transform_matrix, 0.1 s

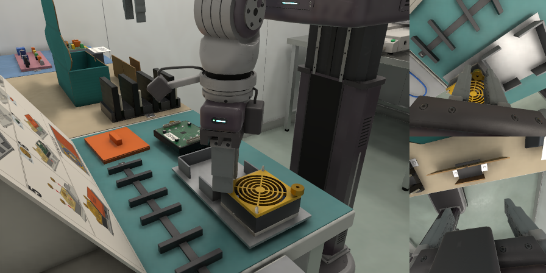R 323 -433 1059, 0 0 -100, 0 -100 0, 94. L 475 298 915, 1 -1 -100, -71 -70 0, 26. Base. Camera 698 618 1173, -46 -77 -45, -85 52 -2
right matrix: 1.000 0.000 -0.002 0.323 0.000 -1.000 0.001 -0.433 -0.002 -0.001 -1.000 1.059; gripper: 0.094
left matrix: 0.701 -0.713 0.008 0.475 -0.713 -0.701 -0.008 0.298 0.011 -0.001 -1.000 0.915; gripper: 0.026
base: 0.000 0.000 0.000

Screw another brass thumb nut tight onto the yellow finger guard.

right matrix: 1.000 0.000 -0.001 0.323 0.000 -1.000 0.000 -0.433 -0.001 0.000 -1.000 1.059
left matrix: 0.825 -0.566 0.009 0.475 -0.566 -0.825 -0.006 0.299 0.010 0.000 -1.000 0.915; gripper: 0.000
